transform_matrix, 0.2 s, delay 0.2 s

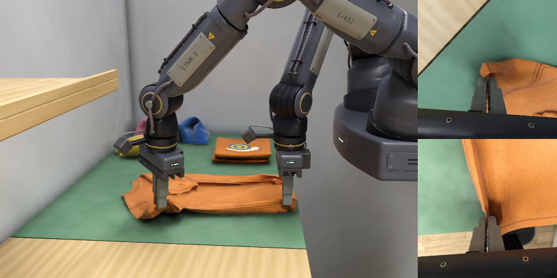R 304 152 816, 1 -5 -100, 4 -100 5, 2. L 572 234 836, 8 -9 -99, 66 -74 12, 3. Base. Camera 355 1081 1192, 13 -96 -25, -99 -12 -2
right matrix: 0.999 0.036 0.006 0.304 0.036 -0.998 -0.055 0.152 0.004 0.055 -0.998 0.816; gripper: 0.002
left matrix: 0.743 0.664 0.081 0.572 0.669 -0.737 -0.094 0.234 -0.003 0.124 -0.992 0.836; gripper: 0.003
base: 0.000 0.000 0.000

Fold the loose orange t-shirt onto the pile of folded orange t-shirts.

right matrix: 0.999 0.037 0.004 0.304 0.037 -0.997 -0.068 0.157 0.002 0.068 -0.998 0.809; gripper: 0.000
left matrix: 0.694 0.712 0.103 0.571 0.719 -0.688 -0.093 0.247 0.005 0.139 -0.990 0.817; gripper: 0.000
